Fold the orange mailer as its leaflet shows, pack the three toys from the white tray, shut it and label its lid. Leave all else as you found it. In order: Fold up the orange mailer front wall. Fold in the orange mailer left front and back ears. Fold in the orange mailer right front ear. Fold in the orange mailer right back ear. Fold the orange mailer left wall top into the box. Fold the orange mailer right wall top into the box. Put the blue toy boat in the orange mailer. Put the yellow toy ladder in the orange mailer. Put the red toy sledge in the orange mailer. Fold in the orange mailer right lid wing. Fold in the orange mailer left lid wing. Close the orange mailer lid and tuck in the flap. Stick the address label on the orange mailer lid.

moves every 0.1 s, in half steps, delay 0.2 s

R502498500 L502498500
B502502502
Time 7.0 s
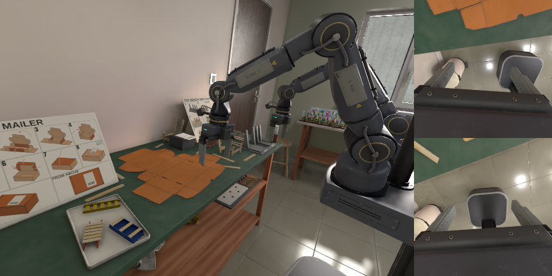C518 R596569498500600500575500566110e662468498 L513569415500600500575500566110e574467390

B508509508
R502500500 B516518517
B523527525
B529535531
B535542536
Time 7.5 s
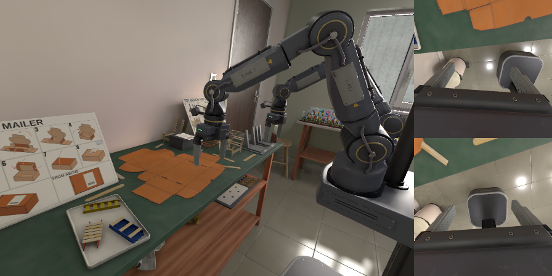C518 R586569495500600500572500569110e655468498 L507568409500600500572500569110e570468387

B539546541
B540549545
B540549545
B540549544
B538546541
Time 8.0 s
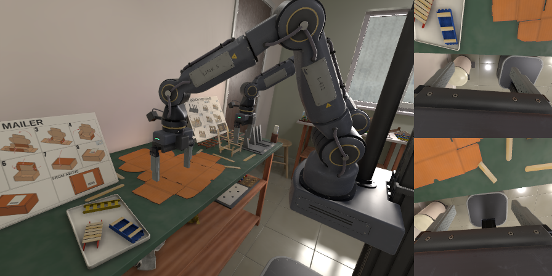C518 R544569479500600500561500579110e614469492 L478569382500600500561500579110e546468371

B534541537
B530536532
B525529527
B517520518
B509511510
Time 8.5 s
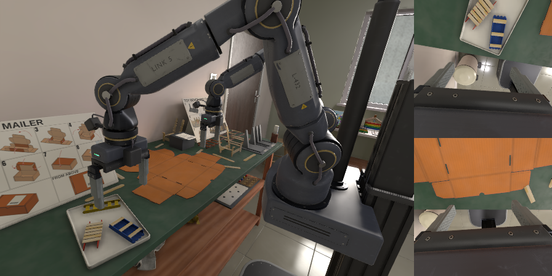C518 R507569458500600500549500587110e573468480 L455569352500600500549500587110e523467350

hold
hold
hold
L500500500
hold
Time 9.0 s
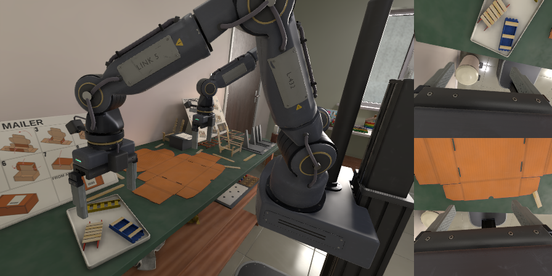C518 R501569454500600500547500588110e563468477 L453568347500600500547500588110e519467344

hold
hold
R526518531502470502500 L519504526500512500460
R550536563504442502500 L534512550500524500460
R557542576504432502500 L542514561500526500460
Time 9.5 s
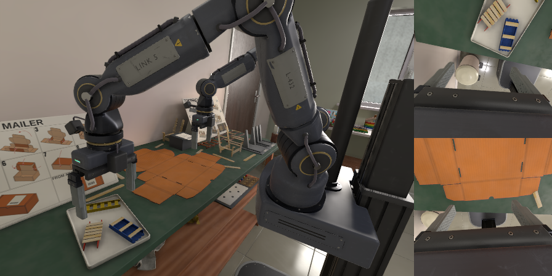C518 R501570454500600500544500590110e563468476 L452569347500600500548500588110e518467344

R557540572504432502500 L541516560500526500500
R557542570504430502500 L541516558500528500460
R555542570504432502500 L541514556500528500460
R557542572506432501500 L539514558500526500460
R559542573506430501500 L541516560500526500460
